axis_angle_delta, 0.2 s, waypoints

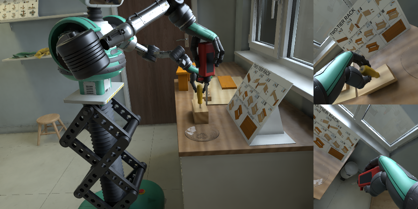R 476 -197 1127, 0 1 -100, 100 8 0, 33, tips -4 20 122, 20 65 124, 6 72 125, -12 78 122, -27 68 109. L 456 171 911, 0 3 -100, -99 -11 0, 17, tips 15 -30 124, 28 -64 126, 7 -62 125, -10 -41 57, -22 -40 52. Base. Camera 446 -992 1291, -17 92 -36, 98 15 -9

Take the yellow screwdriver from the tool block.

right position: 0.0 0.0 0.1; rotation: -0.45 -0.20 0.87 0.6; gripper: 1.8; thumb: 1.4 4.9 -2.0; index: -0.1 -2.3 -1.0; middle: 0.0 -1.5 -0.5; ring: 0.0 -0.8 -0.2; little: 0.0 0.0 0.0
left position: 0.1 -0.2 4.8; rotation: -0.81 0.56 -0.17 0.3; gripper: 0.3; thumb: 0.5 -3.2 -1.4; index: -0.7 2.2 -0.9; middle: -0.2 1.5 -0.7; ring: -0.1 -0.2 -0.2; little: 0.0 0.0 0.0
base: 0.0 0.0 0.0
